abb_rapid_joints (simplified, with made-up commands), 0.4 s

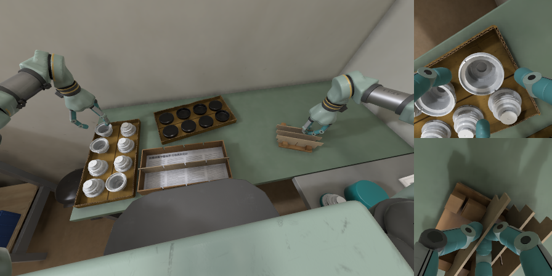R joints 77 76 -93 88 -119 89 10, 426 -538 51, 0 0 -100, -91 41 0, 0, tips 0 -8 146, 4 4 146, -5 4 146. L joints 84 39 -88 57 -126 104 -14, 619 363 103, 0 0 -100, 100 0 0, 79, tips 0 47 147, 41 -24 147, -41 -24 147. Torso joints 387. Base. Camera 98 -15 592, 57 -11 -81, -19 -98 0
T_ROB_R: MoveAbsJ [77.0,76.1,-92.5,87.8,-118.8,88.9,9.9], v10, fine, tool0;
T_ROB_R: g_MoveTo 0.0;
T_ROB_R: Set_thumb [0.0,-8.3,145.9];
T_ROB_R: Set_index [4.4,4.0,145.9];
T_ROB_R: Set_middle [-5.1,4.0,145.6];
T_ROB_L: MoveAbsJ [84.2,38.9,-87.8,57.3,-125.8,104.1,-14.2], v10, fine, tool0;
T_ROB_L: g_MoveTo 78.5;
T_ROB_L: Set_thumb [0.0,47.3,146.7];
T_ROB_L: Set_index [40.9,-23.6,146.5];
T_ROB_L: Set_middle [-40.9,-23.7,146.5];
Set_torso [387.2];
Set_base [0.0,0.0,0.0];

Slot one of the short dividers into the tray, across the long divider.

T_ROB_R: MoveAbsJ [86.8,77.4,-91.8,94.7,-123.1,102.6,4.7], v150, fine, tool0;
T_ROB_R: g_MoveTo 50.5;
T_ROB_R: Set_thumb [0.0,25.1,119.3];
T_ROB_R: Set_index [-32.5,-19.0,102.6];
T_ROB_R: Set_middle [31.0,-18.9,103.5];
T_ROB_L: MoveAbsJ [84.1,38.9,-87.8,57.2,-125.8,104.0,-14.2], v10, fine, tool0;
T_ROB_L: g_MoveTo 78.8;
T_ROB_L: Set_thumb [0.0,47.3,147.0];
T_ROB_L: Set_index [41.2,-23.9,146.5];
T_ROB_L: Set_middle [-41.1,-23.9,146.5];
